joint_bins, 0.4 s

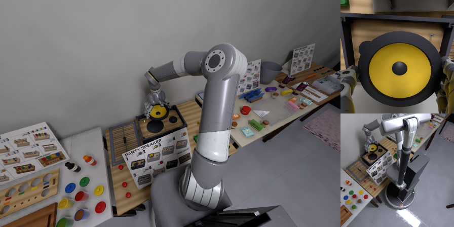R joints 37 38 52 104 -56 66 -79, 593 23 280, 0 -2 -100, -6 100 -2, 152, tips 0 -86 177, 30 89 179, 0 95 175, -30 90 178. Torso joints 816. Base. Camera 13 132 940, 61 -21 -77, -32 -95 0

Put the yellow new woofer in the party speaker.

107 145 115 137 115 102 165 240 128 128 128 128 128 128 128 128 128 128 128 128 128 128 128 128
